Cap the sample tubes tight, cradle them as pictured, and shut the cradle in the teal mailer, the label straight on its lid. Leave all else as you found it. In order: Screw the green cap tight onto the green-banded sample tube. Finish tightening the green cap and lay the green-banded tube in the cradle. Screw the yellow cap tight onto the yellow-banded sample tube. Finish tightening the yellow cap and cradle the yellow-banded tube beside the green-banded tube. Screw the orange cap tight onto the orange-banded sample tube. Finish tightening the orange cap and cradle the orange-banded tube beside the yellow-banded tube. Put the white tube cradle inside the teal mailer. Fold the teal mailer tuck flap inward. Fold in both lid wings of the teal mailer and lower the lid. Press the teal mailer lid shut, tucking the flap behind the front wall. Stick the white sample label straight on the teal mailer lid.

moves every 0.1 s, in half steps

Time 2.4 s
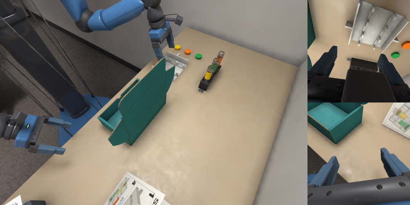C556 R419627303578562502517482403094e321590363 L512618400528595487549498587094e422590425

hold
R501498503490492502500 L494500495504514497500
R503498504472480506495 L486498488510536494495
R502496505451464508500 L476498481516558490500
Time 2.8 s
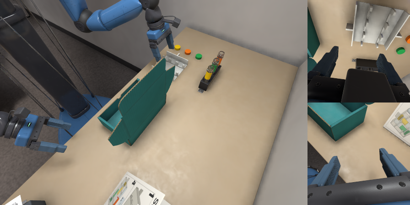C556 R419627304576565501528469409089e321590362 L509618398528595487565491576089e421590425

R502494510435452512496 L466498474522578489497
R503494511427446514500 L462500469525590486500
R506494510425442515497 L462498469528594485497
R506494510426442516500 L461498471528594485500
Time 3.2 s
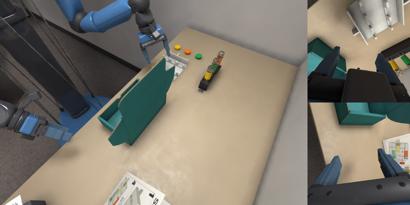C556 R420626306570571494563435458082e319590362 L501618391529595486595473514083e415591426

R504494509426440516496 L462500469525594486497
R504492509427440519500 L464500470525594486500
R503492511429440520497 L464498470525594486497
R505492512429438520500 L462498469527594487500
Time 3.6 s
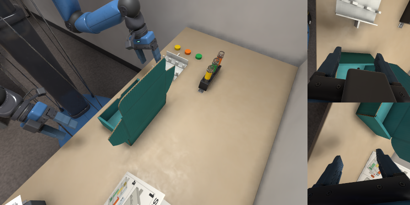C556 R421624308565574485576438520075e317590361 L494618385529594484581467451077e410591427

R506494510430438522496 L462498469526594484496
R504494509431438525500 L462500469526594484500
R504492509431438525497 L462500469526594484497
R506490510431438525500 L464498470524594483500
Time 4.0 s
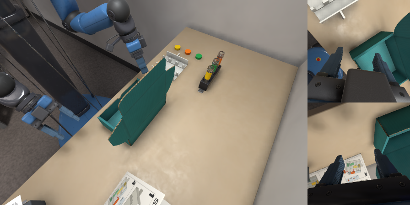C556 R423623311561575473554485583068e315590359 L484617378529594483513479403070e406592428

R506490510432438528496 L463498472524594483497
R506492510433440530500 L464498470526594484500
R506492510433440530497 L464498470526594484497
R506490510432440532500 L464500470524594483500
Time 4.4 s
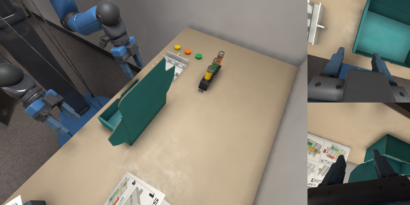C556 R424621312559572464514535593061e313590357 L477617372528594482450498413064e404592430

R506490510433442533496 L462500469523594482497
R508490511432442535500 L462498469523594482500
R508490511432442537497 L464498470524594481497
R508488511432444539500 L464498470524594481500
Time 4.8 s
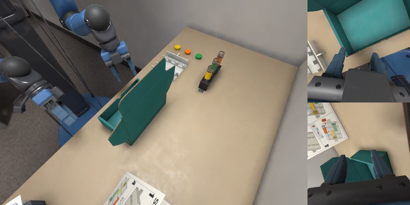C556 R425619315559566454463573557054e312590355 L469617365527594479407520470058e403592432

R506488510432446539496 L464498470524594481497
R506490510430448540500 L464500470522594480500
R508490511429450542497 L463500472522592480500
R508488511431450543500 L469498477517576484500
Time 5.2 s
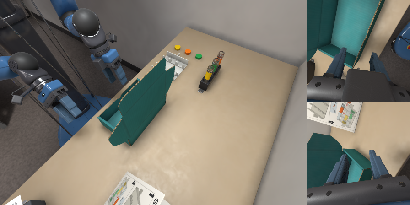C556 R427616317560556444426565486047e312590352 L460617358525594477419534549055e403592432

R508488511430452545496 L480498483513554489500
R508488511430456545500 L489500490508532493500
R508488511432458544500 L496500495
R507490508442464538500 L498498499500502500500
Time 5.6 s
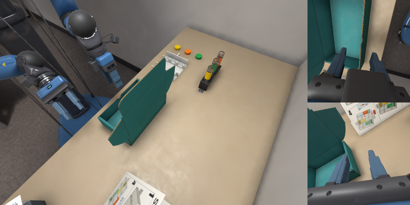C556 R429613320563546437425517437043e312590350 L458617356525594477432534565055e404592432

R505494507459474526500
R502496505477484515500 L500500500
hold
hold
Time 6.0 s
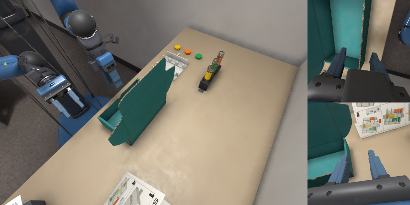C556 R429613320565542437431500428043e311590350 L458617356525594477432534565055e404592432

hold
R500500500500500500500 B500502500
B501508502
B503517504
B504525505
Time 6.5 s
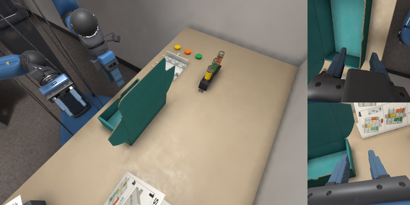C556 R432613323566542438431500427043e315590352 L460616358525594477432534565055e406592434

B504532506
B505539508
B506545509
B507550510
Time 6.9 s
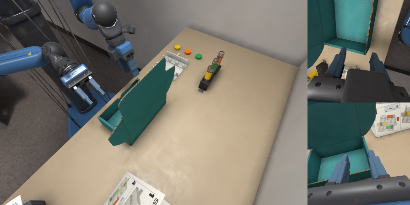C556 R446613334567542439433500426043e329590362 L473617369525594477431534564055e419592446

B507555511
B508558512
R504500502 B508561512
B508562513
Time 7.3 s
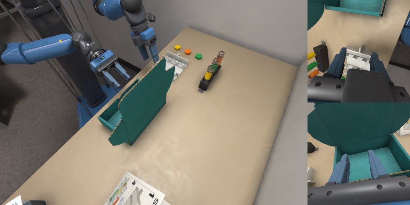C556 R471613355569542442436500424043e351590377 L497617392526594478428534561055e438592465

B508563513
B508561512
B508560512
B508557512
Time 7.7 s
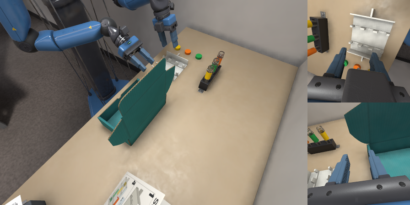C556 R494613377571542444439500421043e374590394 L519617415527594479426534558055e457592485

B507553511
B506548510
B506542508
B505536507
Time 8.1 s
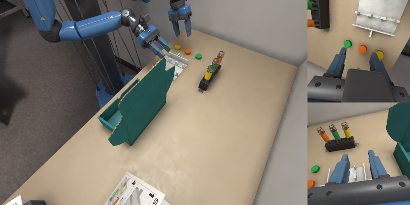C556 R512613396573542446441500419043e391590409 L536617434527594480424534556055e471592502

B504528506
B503521504
B502513503
hold
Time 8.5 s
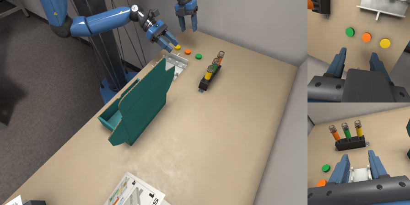C556 R520613404574542447442500419043e399590415 L543617443528594480423534555055e478592510

L496498498
hold
hold
hold
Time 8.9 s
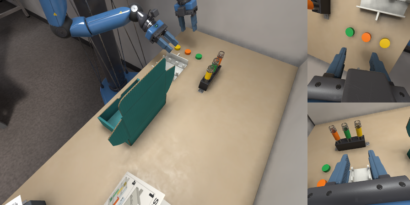C556 R520613404574542448442500418043e399590415 L542616443528594481423534554055e478592510

hold
hold
hold
hold
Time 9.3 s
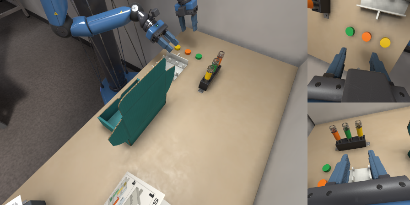C556 R520613404574542448442500418043e399590415 L543617443528594480423534554055e478592510

R517508493499500497500 L510516489504500505500
R538518488497500494500 L524534479510500512500
R561528482493502492500 L539554468512502520500
R578536475492502489500 L548568459517502524500
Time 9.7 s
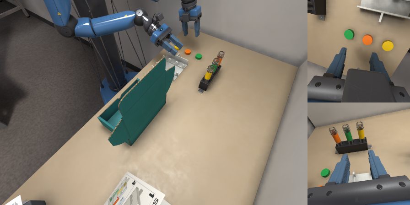C556 R528616401575538446442500419043e405591418 L547624439520597486421524557055e485591503

R586542473490502488500 L550572456518500525500
R588542473490502488500 L545566460518500523500
R583538475491500486500 L533548470511502517500
R573534477493500487500 L521530481506502510500
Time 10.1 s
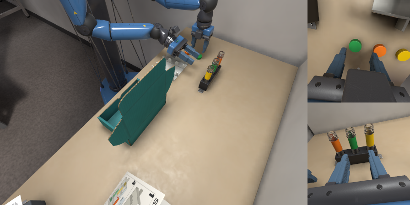C556 R545624396577528443440500420043e424591421 L557637431504600498419504559055e500587488

R553526485495500493500 L509514491504500505500
R534516491496500495500
R516508495 L499498502
hold
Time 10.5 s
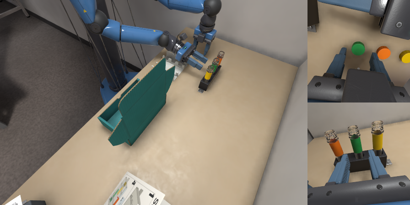C556 R556630392578521442440500420043e435590421 L559640429500600501419500559055e502586485

hold
hold
R514504494 L501520498
R529510483 L501540498497500501500
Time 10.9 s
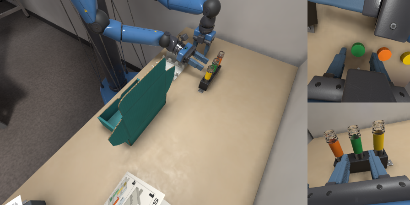C556 R558630391579521442440500420043e436590421 L559643429500600500419500559055e502586485

R537508476 L503542499
R536504474 L502534501
R530502477 L500518500
R524502481500500500467 L498504499500500500469
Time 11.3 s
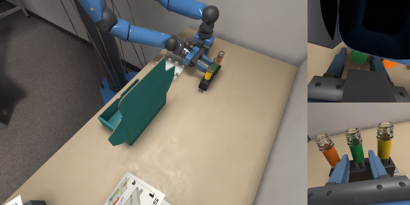C556 R566632386578521442440500420043e445587420 L559649429500600499419500559055e502586485

R514498489
R504498497
hold
hold
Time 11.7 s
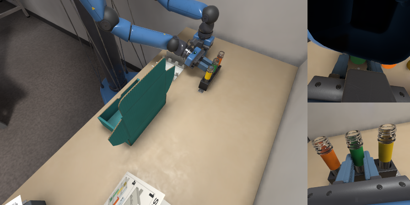C556 R567631385579521442440500420024e448586420 L559649429500600499419500559035e503586485

hold
hold
hold
L500496500
L500478500500494500500
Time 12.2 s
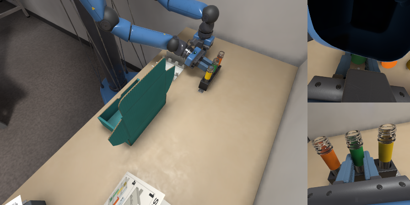C556 R567631385579521442440500420024e448586420 L559648429500600500419500559034e503586485

L500460496498482499500
L502454488496454498500
L502456479496424498500
L505456473495412497500
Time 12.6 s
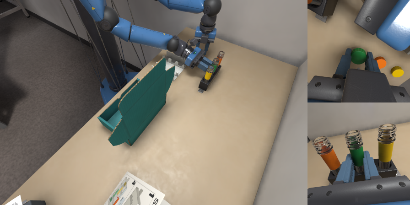C556 R567631385579521442440500420024e448586420 L560638425502600497402503519034e503586485

L505456473494408499500
L505456473493406501500
L505458473493408501500
L504458475492408503500
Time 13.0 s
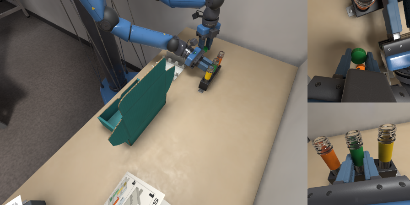C556 R567631385579521442440500420024e448586420 L561629420505600494413502450034e504584481

L504456475489408503500
L502458474489408503500
L502458474491408504500
L504456475490408506500
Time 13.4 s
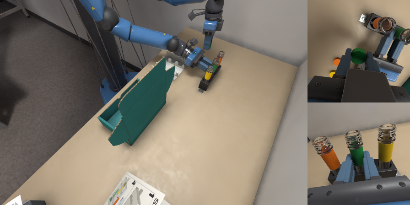C556 R567631385579521442440500420024e448586420 L562619414508599491467494406034e506582478

L504458475490408506500
L504462471492408507500
L505470469494408508500
L506480463498408508500
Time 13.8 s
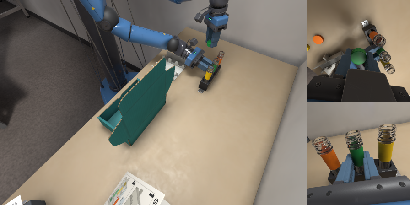C556 R567631385579521442440500420024e448586420 L563612407509599492537489408034e509579472

L505488455500408509500
R500500500 L504494453500408509500
L504496453502406510500
L505496451502406510500
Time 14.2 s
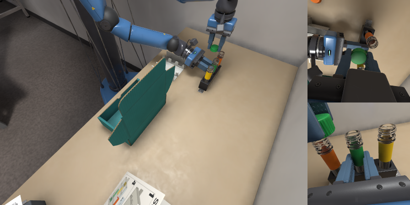C556 R567631385579521442440500420024e448586420 L564611397504600499589495455034e514571462

L505498451502408510500
L503506459501410507500
L502514465500416504500
L501518476499436502500
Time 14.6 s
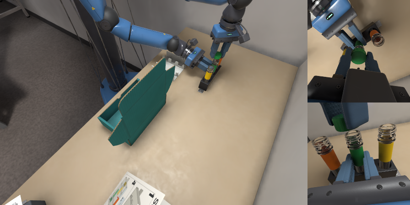C556 R567631385579521442440500420024e448586420 L565613388499600501598501518034e519562453

L500514487498456499500
L501508494498478499500
hold
L500498500
